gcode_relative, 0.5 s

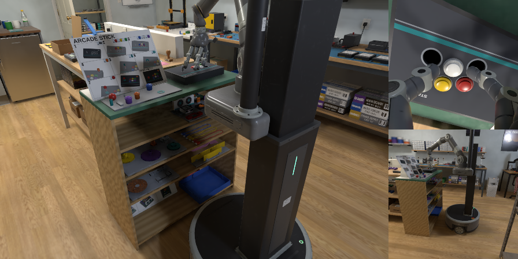R 643 -183 951, 0 0 -100, -41 91 0, 43, tips 0 -34 176, 30 116 164, 0 32 178, -30 119 162. Base. Camera -544 697 1335, 72 -50 -49, -58 -82 -2

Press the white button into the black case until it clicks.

G91 G1 X12.3 Y-27.1 Z11.5 A0.0 B0.0 C0.0 S42.7
M100 (index) 0.0 2.6 -2.5
M100 (ring) 0.0 1.6 -1.4
